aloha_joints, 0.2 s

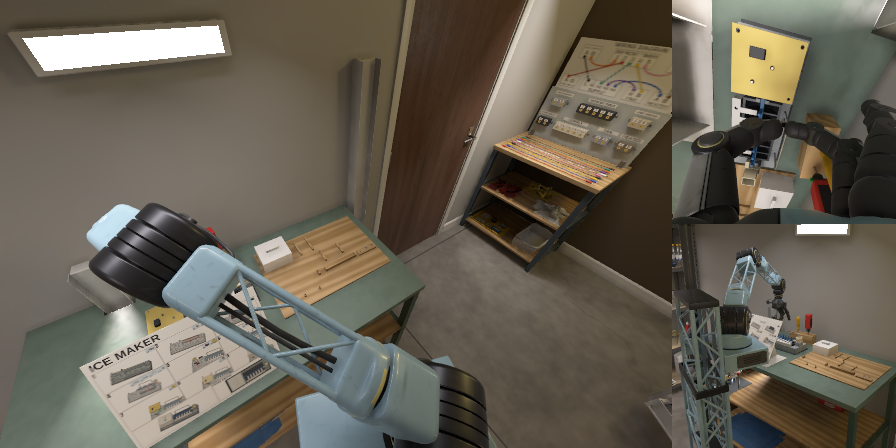R joints -58 58 -21 66 20 60 6, 635 624 167, -1 -1 -100, 87 50 -1, 1, tips 0 -14 158, 30 106 170, 0 11 160, -30 105 171. Torso joints 632. Base. Camera 21 185 928, 70 -17 -69, -24 -97 0
[-1.014, 1.006, -0.363, 1.160, 0.355, 1.043, 0.107, 0.01, 0.000, -0.014, 0.158, 0.030, 0.106, 0.170, 0.000, 0.011, 0.160, -0.030, 0.105, 0.171, 0.632, 0.000, 0.000, 0.000]

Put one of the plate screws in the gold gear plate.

[-1.020, 1.056, -0.369, 1.145, 0.386, 1.003, 0.099, 0.00, 0.000, -0.011, 0.157, 0.030, 0.106, 0.170, 0.000, 0.007, 0.158, -0.030, 0.105, 0.171, 0.632, 0.000, 0.000, 0.000]
